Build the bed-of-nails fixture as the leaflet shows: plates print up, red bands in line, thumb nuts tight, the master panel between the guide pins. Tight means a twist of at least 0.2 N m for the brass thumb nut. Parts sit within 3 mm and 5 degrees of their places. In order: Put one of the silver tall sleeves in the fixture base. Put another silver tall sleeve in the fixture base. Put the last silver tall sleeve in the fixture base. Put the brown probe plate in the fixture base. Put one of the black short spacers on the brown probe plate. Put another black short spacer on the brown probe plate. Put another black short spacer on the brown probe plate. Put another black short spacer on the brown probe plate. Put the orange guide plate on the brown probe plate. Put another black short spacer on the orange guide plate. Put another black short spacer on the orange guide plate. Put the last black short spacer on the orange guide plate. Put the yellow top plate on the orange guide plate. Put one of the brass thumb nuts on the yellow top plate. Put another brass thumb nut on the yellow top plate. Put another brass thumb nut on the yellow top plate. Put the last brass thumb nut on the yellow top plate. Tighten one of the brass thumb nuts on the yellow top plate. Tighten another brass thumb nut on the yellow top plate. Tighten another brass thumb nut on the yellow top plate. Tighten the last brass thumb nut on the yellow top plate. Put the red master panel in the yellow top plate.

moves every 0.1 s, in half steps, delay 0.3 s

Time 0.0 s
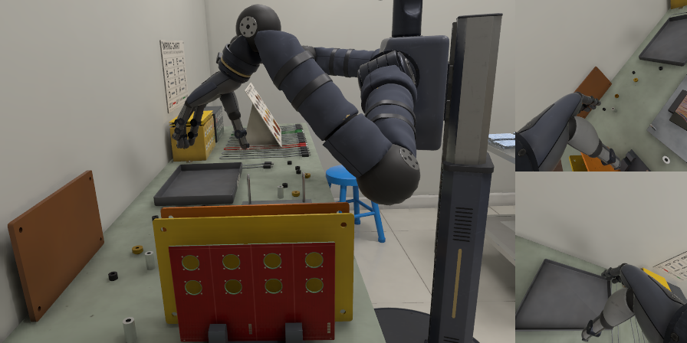C517 R463549576500600500408500538096t515488623i521606624m504606625r487607622l472604602e541514626 L479542442500600500592500462096t515512623i521394624m504394625r487393622l472396602e549550405

hold
Lm500502500
Li498500500m500519499r500511501l500502501
Li496500500m500544485r500542494l502524507
Li495500500m502555462r502563467l506554496
Lm502541456r503551448l507561468
Li498500500m502517469r502523457l505539455
Ll501511465
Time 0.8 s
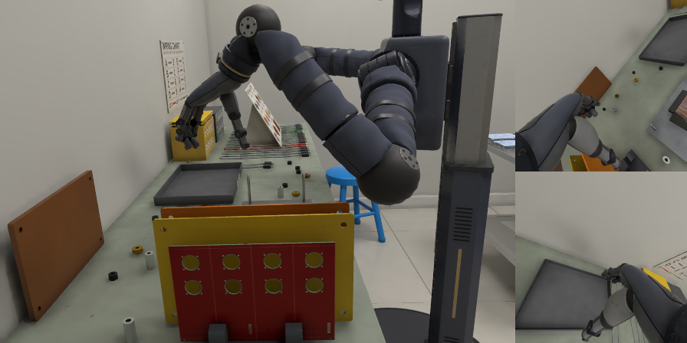C517 R463549576500600500408500538096t515488623i521606624m504606625r487607622l472604602e541514626 L479542442500600500592500462086t515512623i518395624m504428617r487423620l473411608e549550405

Lm500501494l500500486
Lm500500496r500500498l501500496
Rm500498500 Lm500500497r500500498l501500498
Ri498500500m500481499r500489501l500498501 Lr500500498l501500498
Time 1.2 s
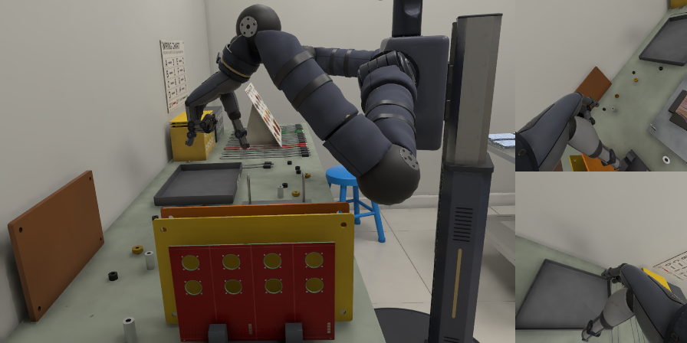C517 R463549576500600500408500538096t515488623i521606624m504606625r487607622l472604602e541514626 L479542442500600500592500462072t515512623i516395624m506456578r490460571l478462564e549550405

Ri496500500m500456485r500458494l502476507 Lr500500498
Ri495500500m502445462r502437467l506446496 Lr500500498l500500499
Rm502459456r503449447l507439468 Ll500499499
Ri498500500m502483469r502477457l505462455
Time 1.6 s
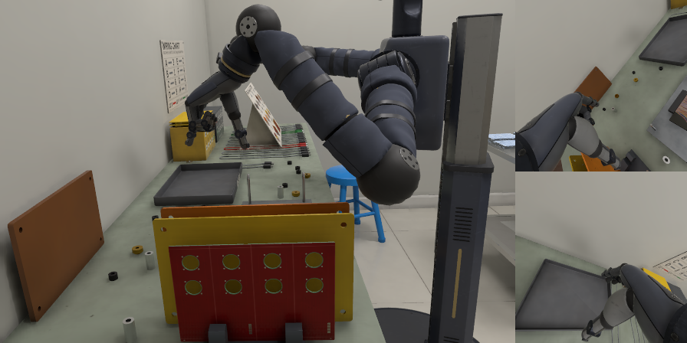C517 R463549576500600500408500538096t515488623i520606624m504594625r487599622l472602603e541514626 L479542442500600500592500462072t515512623i515394624m506456575r490461568l479462561e549550405

Rl501489465 Lr500499499l500499499
Rm500499494r500500496l500500486
Rm500500496r500500498l501500497
Rm500500497r500500498l501500498
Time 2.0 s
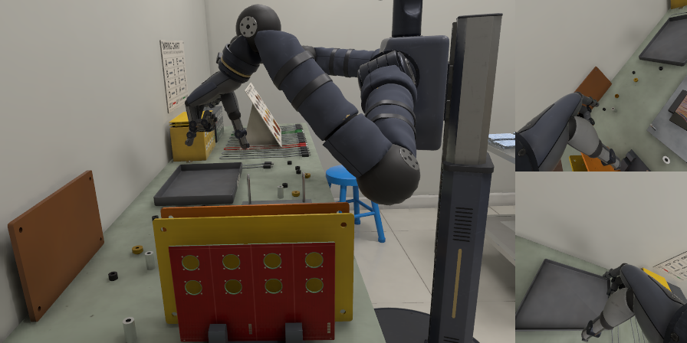C517 R463549576500600500408500538071t515488623i516605624m506544580r490539572l479538570e541514626 L479542442500600500592500462072t515512623i515394624m506456575r490461567l479461560e549550405

R500502500r500500498e500496500 Le505498502
Rr500500498l500500498e501492502 L500502500e508496503
Rr500500498e501490502 Le512494503
Rl500500499e502488504 Le515492504
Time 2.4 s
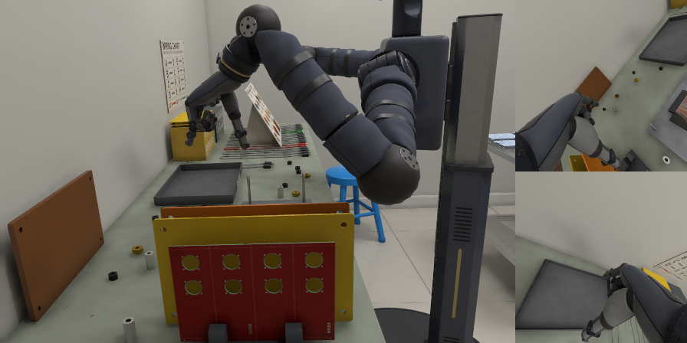C517 R463550576500600500408500538072t515488623i515605624m506544575r490539569l479538562e541514626 L479542442500600500592500462072t515512623i515394624m506456575r490460566l479461559e549550405

Rr500501499l500501499e502484504 Le518488505
Rr500501499e502484504 Le520486506
Re501482502 Le521484508
Re501480502 Le519484509
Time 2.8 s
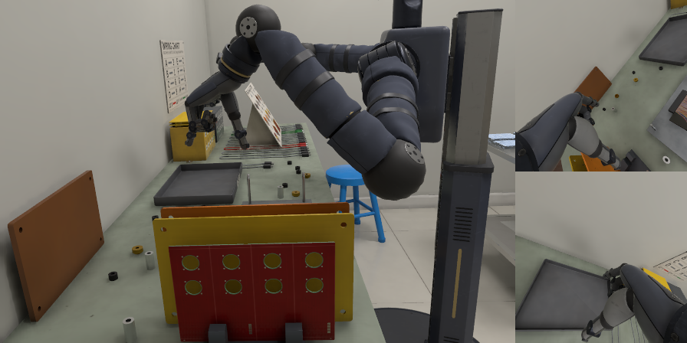C517 R463550576500600500408500538072t515488623i515605624m506544575r490539567l479538560e541511626 L479542442500600500592500462072t515512623i515394624m506456575r490460566l479461559e551549406

Re501482502 Le518486507
Re501484502 Le516486506
R500498500e501486502 L501498502e513486505
Re501488502 Le511488504
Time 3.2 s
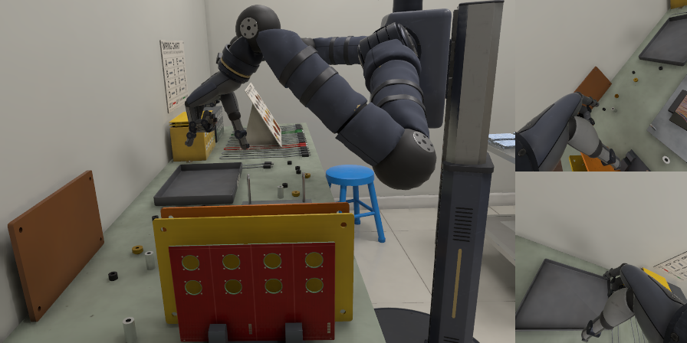C517 R463550576500600500408500538072t515488623i515605624m506544575r490540566l479539560e541507627 L479542442500600500592500462072t515512623i515394624m506456575r490460566l479461559e555545407

L500498500
hold
hold
hold
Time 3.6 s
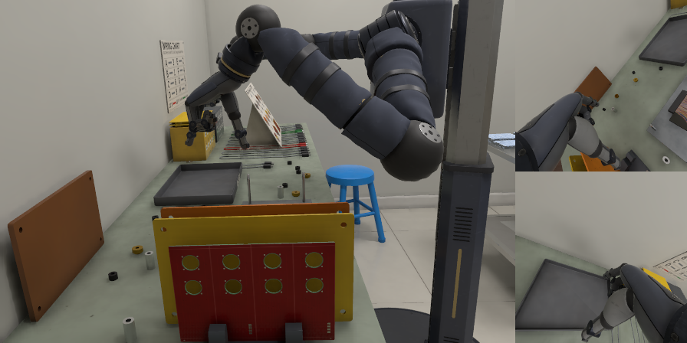C517 R463550576500600500408500538072t515488623i515605624m506544575r490540566l479539560e541504627 L479542442500600500592500462072t515512623i515394624m506456575r490460566l479461559e558542408

hold
L500506515
L498518536
L495532562
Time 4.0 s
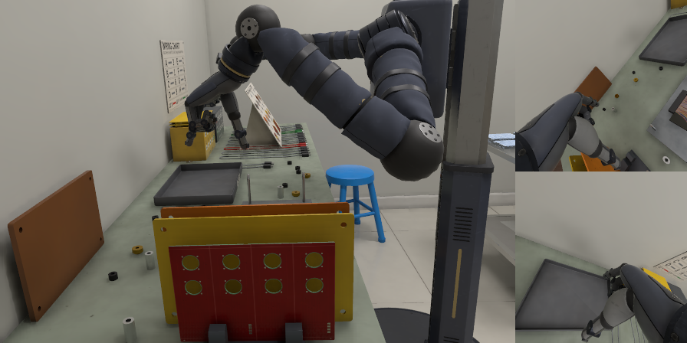C517 R463550576500600500408500538072t515488623i515605624m506544575r490540566l479539560e541504627 L479542442500600500592500462072t515512623i515394624m506456575r490460566l479461559e558542408

L490544581
L490550590
L490550594
L490548596
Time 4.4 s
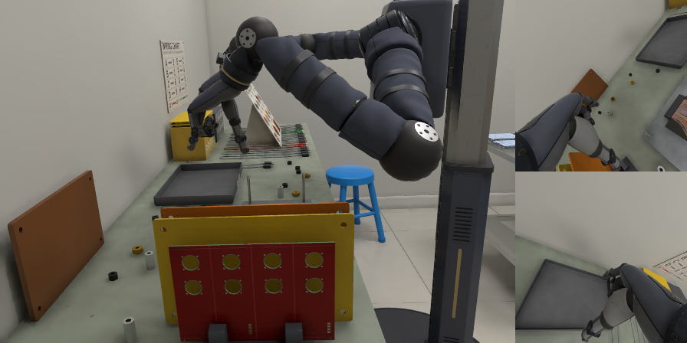C517 R463549576500600500408500538072t515488623i515605624m506544575r490540566l479539560e541504627 L478547452500600500592500462072t515512623i515394624m506456575r490460566l479461559e558542408

L490550594
L491550592e442472506
L491546587e441512531
L493536569e458538538
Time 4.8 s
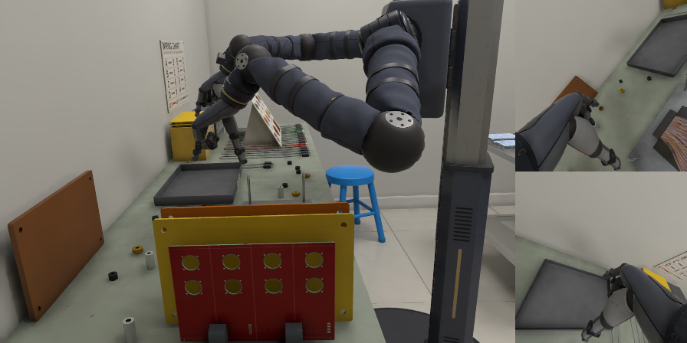C517 R463549576500600500408500538072t515488623i515605624m506544575r490540566l479539560e541504627 L476559472500600499592499462072t515512623i515394624m506456575r490460566l479461559e551538408

L495524548
L497510523
hold
hold
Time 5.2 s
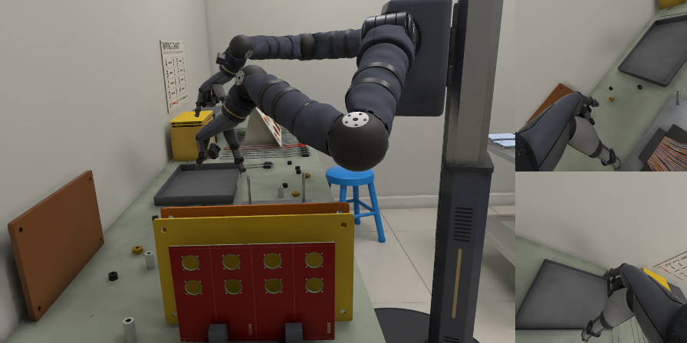C517 R463550577500600500408500538072t515488623i515605624m506544575r490540566l479539560e541503627 L474568489500600499592499462072t515512623i515394624m506456575r490460566l479461559e539539413

hold
L501500502
B500500494
B500500485
B500500473
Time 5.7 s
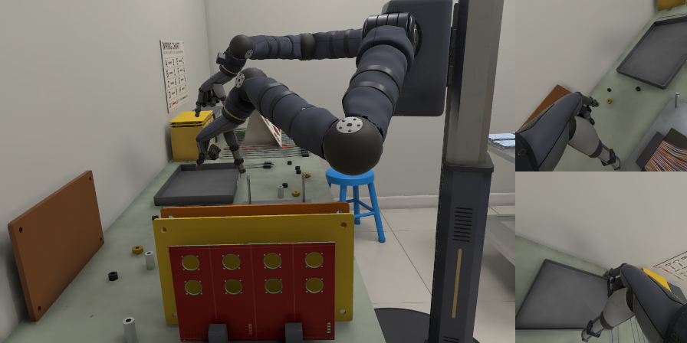C517 R463550576500600500408500538072t515488623i515605624m506544575r490540566l479539560e541503627 L474569491500600500592500462072t515512623i515394624m506456575r490460566l479461559e537541415

R502500504 B500500463
R502500505 B500500454
L500500504 B500500446
B500500438
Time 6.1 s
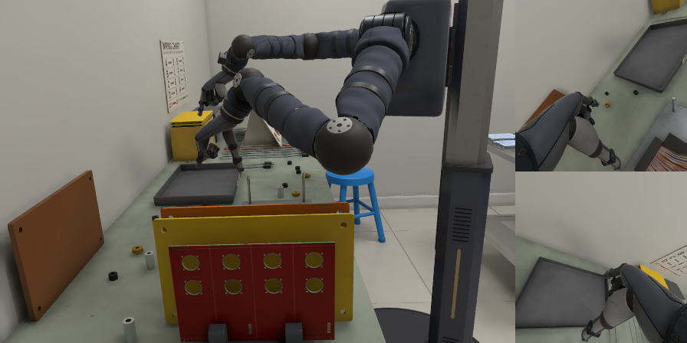C517 R465549582500600500409500542072t515488623i515605624m506544575r490540566l479539560e546503629 L472569496500600500591500458072t515512623i515394624m506456575r490460566l479461559e533541418

B500500432
B500500428
R503500501 L501498502500502500500 B500500424
B500500422
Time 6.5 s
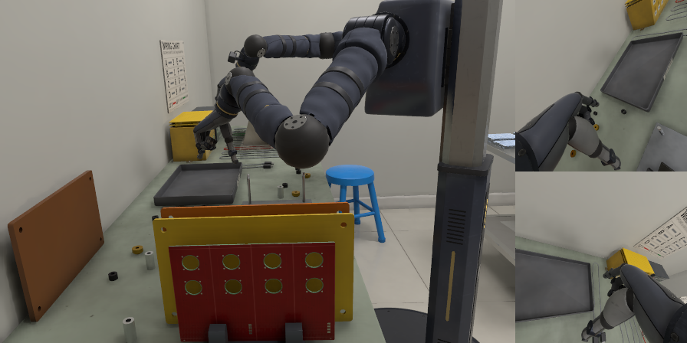C517 R477550605500600500417500556072t515488623i515605624m506544575r490540566l479539560e564503638 L470569519500600500583500444072t515512623i515394624m506456575r490460566l479461559e516541432

B500500422
B500500424
R500498500 B500500427
B500500431
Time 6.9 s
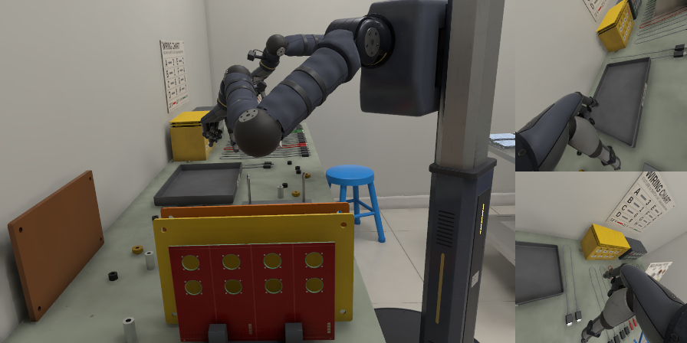C517 R499550633500600500432500574072t515488623i515605624m506544575r490540566l479539560e591503645 L472569551500600500567500426072t515512623i515394624m506456575r490460566l479461559e497541455

B500500437
L501500497 B500500444
B500500452
R499500498 L499500498 B500500461
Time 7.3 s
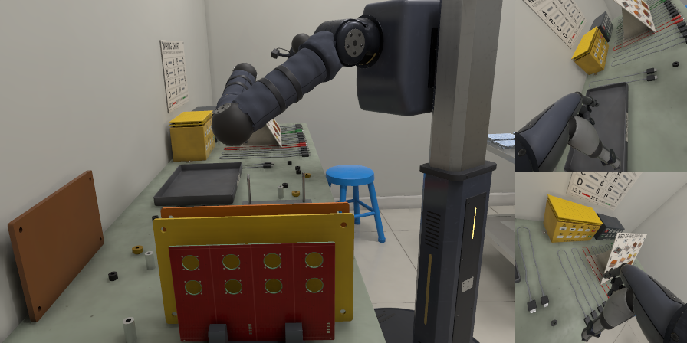C517 R526550655500600500451500587072t515488623i515605624m506544575r490540566l479539560e619503646 L481569581500600500549500413072t515512623i515394624m506456575r490460566l479461559e484541482

B500500471
R497500497 L499500498 B500500482
L498500496500498500500 B500500492
B494500499
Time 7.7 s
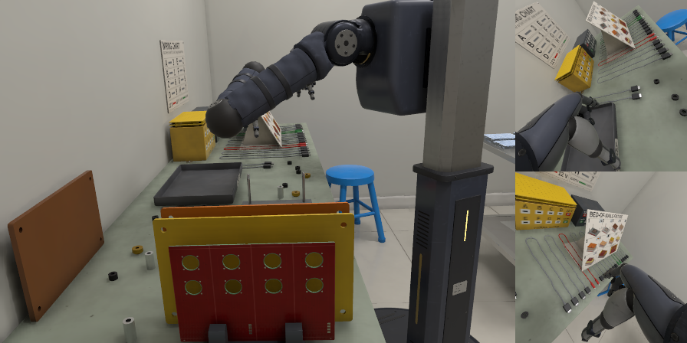C517 R546549665500600500465500593072t515488623i515605624m506544575r490540566l479539560e637503642 L491569599500600500535500406072t515512623i515394624m506456575r490460566l479461559e479541501

B483500501
B470500501
L503494492 B459500500
B450500500
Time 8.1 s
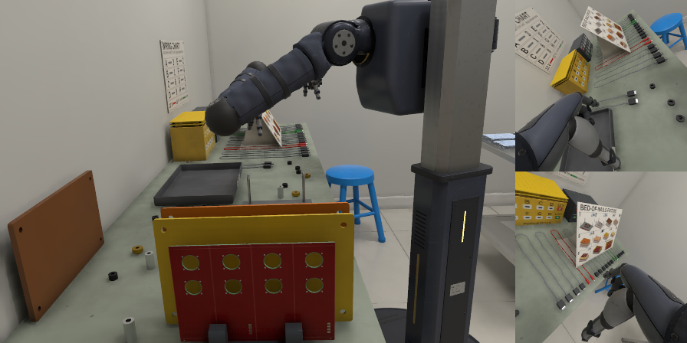C517 R551550667500600500468500595072t515488623i515605624m506544575r490540566l479539560e641503640 L494569602500600500532500405072t515512623i515394624m506456575r490460566l479461559e478541504

B443500500
B439500500
B438500500
B440500500
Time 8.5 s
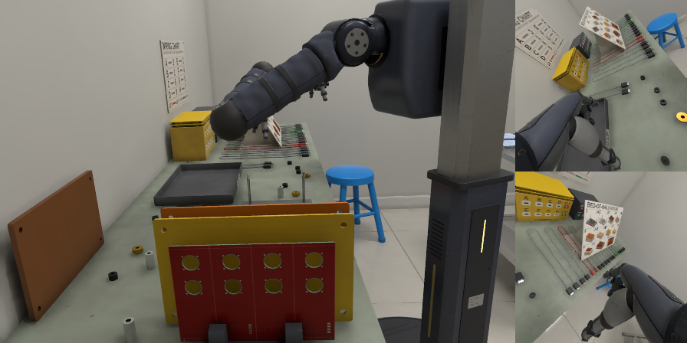C517 R557550650500600500468500595072t515488623i515606624m506544575r490540566l479539560e646503624 L499569586500600500532500405072t515512623i515394624m506456575r490460566l479461559e484541488

B444500500
B451500499
B461500499
B473500500
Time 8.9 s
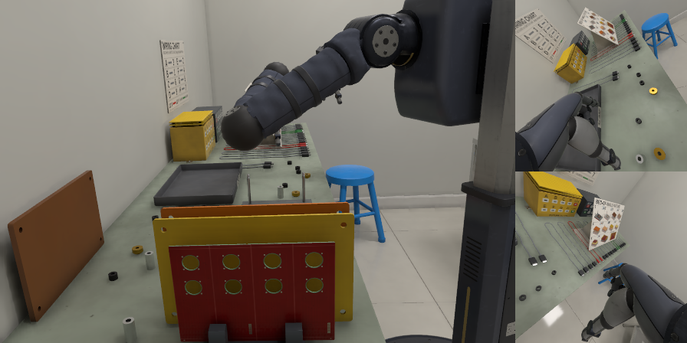C517 R565549624500600500468500595072t515488623i515606624m506544575r490540566l479539560e655503599 L508569560500600500532500405072t515512623i515394624m506456575r490460566l479461559e492541462

B485500500
B496500502
B501500509
B501500520
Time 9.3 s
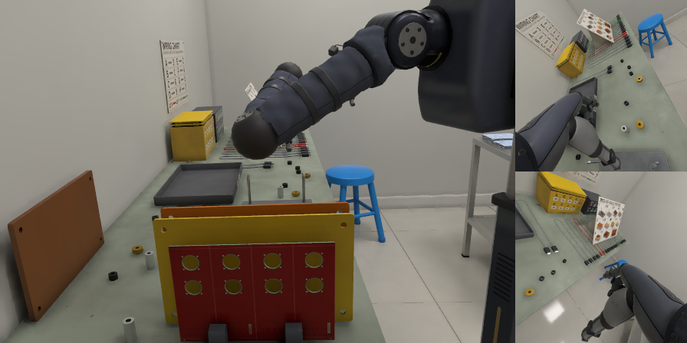C517 R571549607500600500468500595072t515488623i515606624m506544575r490540566l479539560e661503582 L514568543500600500532500405072t515512623i515394624m506456575r490460566l479461559e498541446

R497500497 L499500498 B500500531
R497496493 B500500540
L499498494 B500500549
R498500501 L499500498 B500500556
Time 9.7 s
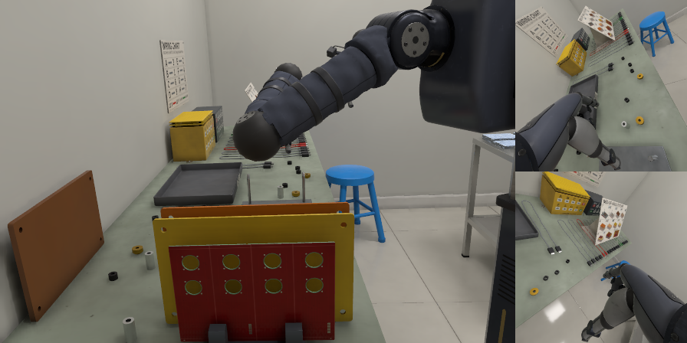C517 R568550606500600500465500594072t515488623i515606624m506544575r490540566l479539560e658503582 L512569540500600500535500406072t515512623i515394624m506456575r490460566l479461559e499541441

B500500563
R499500498 B500500568
B500500573
B500500576
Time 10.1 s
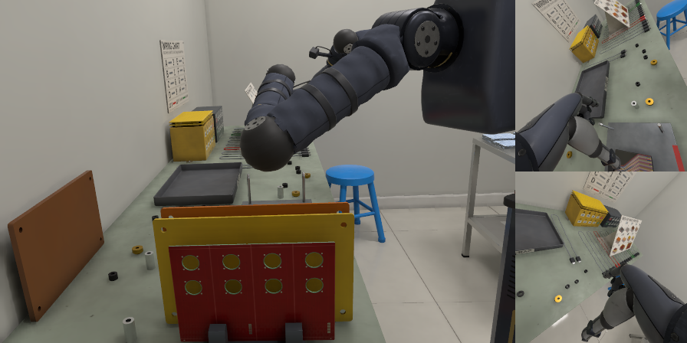C517 R547549595500600500452500588072t515488623i515606624m506544575r490540566l479539560e640503585 L502569521500600500548500412072t515512623i515394624m506456575r490460566l479461559e504541422

L499500498 B500500578
B500500579
B500500578
B500500575
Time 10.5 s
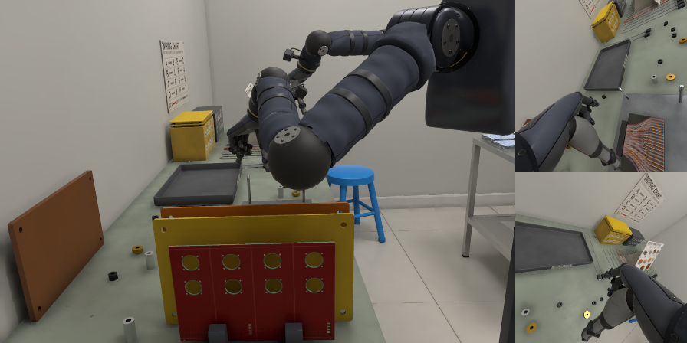C517 R521550574500600500434500575072t515488623i515606624m506544575r490540566l479539560e613503585 L493569492500600500566500425072t515512623i515394624m506456575r490460566l479461559e516541396

B500500571
B500500567
B500500561
B500500553
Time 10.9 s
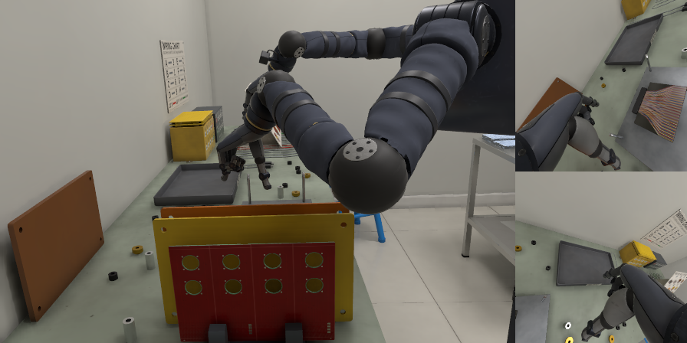C517 R498550545500600500418500557072t515488623i515606624m506544575r490540566l479539560e585503578 L490569460500600500582500443072t515512623i515394624m506456575r490460566l479461559e536541372

B500500545
R502500504 B500500536
L502498504 B500500526
L500498504 B500500516
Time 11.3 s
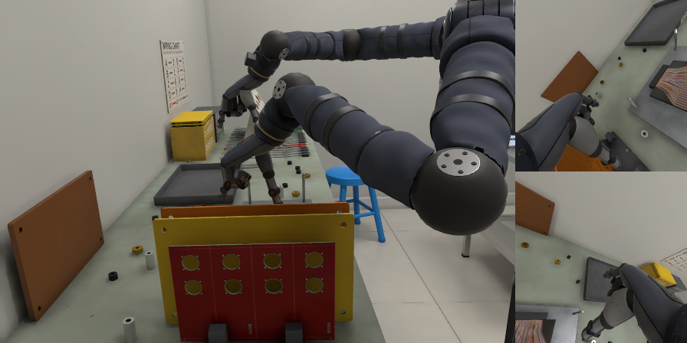C517 R485550520500600500409500541072t515488623i515606624m506544575r490540566l479539560e565503568 L493569434500600500591500459072t515512623i515394624m506456575r490460566l479461559e555541356

R502500504 L500500504 B500500507
L499500503
hold
hold
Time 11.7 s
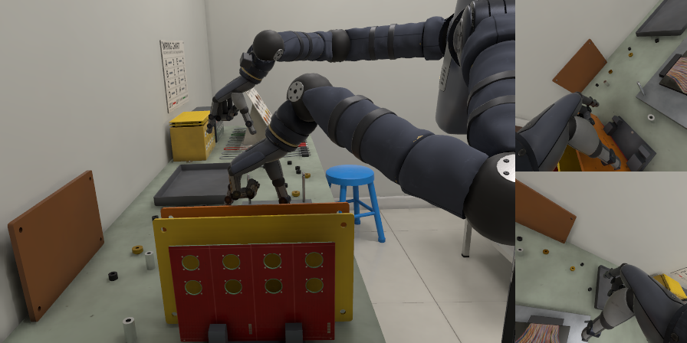C517 R481549507500600500405500533072t515488623i515606624m506544575r490540566l479539560e556503562 L497569423500600500595500467072t515512623i515394624m506456575r490460566l479461559e564541350

hold
hold
R502502499497500499500
R506504493495500498500
R510508487488500497500
